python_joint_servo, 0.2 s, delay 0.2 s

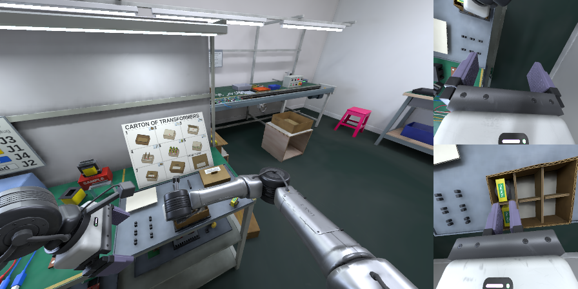R joints 72 38 -79 108 -132 92 85, 572 -181 74, 46 -16 -87, -32 -95 0, 16. L joints 90 24 -72 101 -79 85 -26, 485 -9 253, -4 -41 -91, -97 24 -6, 94. Torso joints 382. Base. Camera 225 -61 610, 61 -57 -55, -69 -73 0
right.servo_j([1.264, 0.671, -1.382, 1.881, -2.308, 1.597, 1.482])
right.gripper.move(0.016)
left.servo_j([1.570, 0.410, -1.250, 1.754, -1.380, 1.480, -0.459])
left.gripper.move(0.094)
torso.move(0.382)
base.move(0.000, 0.000, 0.000)

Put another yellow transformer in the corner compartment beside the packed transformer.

right.servo_j([1.278, 0.686, -1.368, 1.896, -2.289, 1.612, 1.474])
right.gripper.move(0.031)
